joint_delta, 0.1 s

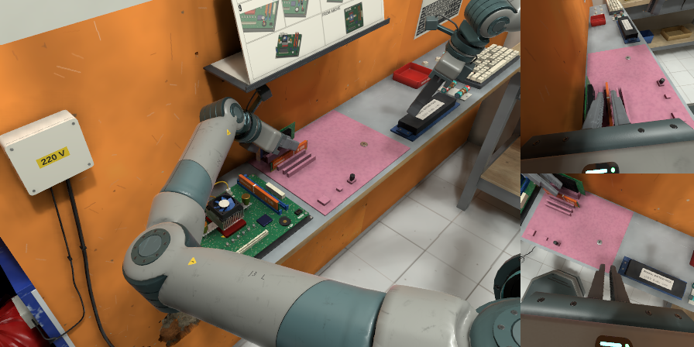R joints 110 76 -104 134 -97 75 44, 500 -360 980, 33 9 -94, 26 -97 0, 12. L joints 71 20 -74 80 -79 55 -41, 679 -110 911, 1 -76 -64, -100 0 -1, 18. Torso joints 666. Base. Camera 122 486 1533, 56 -50 -66, -68 -73 -2

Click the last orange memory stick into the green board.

L493499498498497494498500 B500500500
